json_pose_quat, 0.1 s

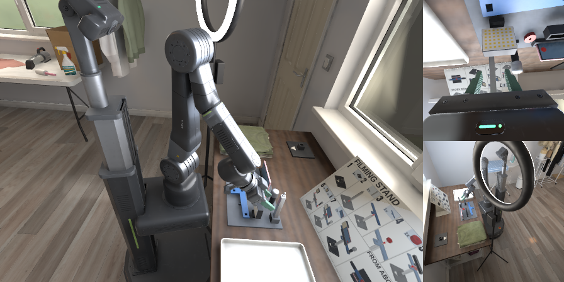R 379 -179 124, 70 -16 -69, 22 98 0, 50. Base. Camera 32 -608 743, 19 79 -59, 98 -19 6
{"arm": {"position": [0.379, -0.179, 0.124], "rotation": [0.390, 0.101, 0.914, -0.042], "gripper": 0.050}, "base": [0.000, 0.000, 0.000]}

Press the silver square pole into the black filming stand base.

{"arm": {"position": [0.384, -0.182, 0.119]}}
